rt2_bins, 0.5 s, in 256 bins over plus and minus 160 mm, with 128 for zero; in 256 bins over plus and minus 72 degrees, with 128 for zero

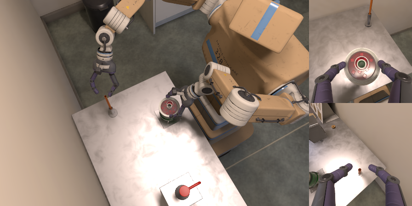R 615 -153 1037, 41 49 -77, 77 -64 0, 39, tips 0 -28 146, 0 28 147. L 376 -3 920, 54 -19 -82, -34 -94 0, 79, tips 0 51 146, 0 -44 147. Base. Camera 637 338 2038, -17 -32 -93, -88 47 0

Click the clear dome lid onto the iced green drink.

0 128 128 128 128 128 128 176 128 128 128 128 128 128 128 128 126 128 128 128 126 128 128 128 128 128 128 128 128 128
